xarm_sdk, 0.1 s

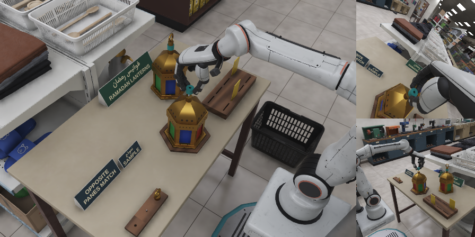R 555 0 267, 2 -2 -100, 100 0 2, 20, tips 20 45 176, 34 86 177, 9 86 178, -15 61 79, -31 59 72. Base. Camera 155 743 1059, 34 -57 -75, -83 -56 5
arm.set_servo_cartesian([555.3, 0.3, 267.1, 178.7, 1.2, 89.8])
arm.set_gripper_position(126)
arm.move_thumb(20.5, 44.6, 176.1)
arm.move_index(33.8, 86.5, 177.4)
arm.move_middle(8.6, 85.6, 177.5)
arm.move_ring(-14.7, 60.9, 79.4)
arm.move_little(-31.2, 59.3, 72.3)
base.move(0.0, 0.0, 0.0)

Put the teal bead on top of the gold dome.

arm.set_servo_cartesian([555.2, 0.6, 257.1, 178.7, 1.2, 89.8])
arm.set_gripper_position(34)
arm.move_thumb(20.4, 52.6, 174.4)
arm.move_index(33.0, 83.7, 176.7)
arm.move_middle(8.4, 79.7, 175.1)
arm.move_ring(-14.7, 61.1, 79.2)
arm.move_little(-30.2, 58.6, 72.9)
base.move(-0.1, 0.0, 0.0)
